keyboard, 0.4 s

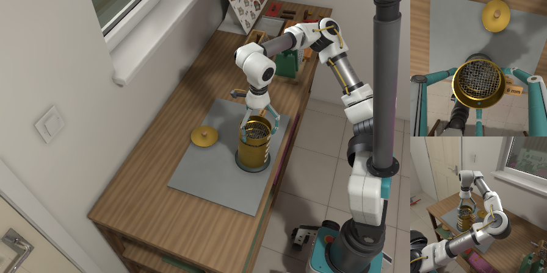R 133 962 821, 0 100 0, 69 0 73, 114, tips 0 -62 199, 55 33 199, -54 33 199. Camera 1156, -4 77 64, 100 6 0

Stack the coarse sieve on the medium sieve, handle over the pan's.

> d1 f9 x15
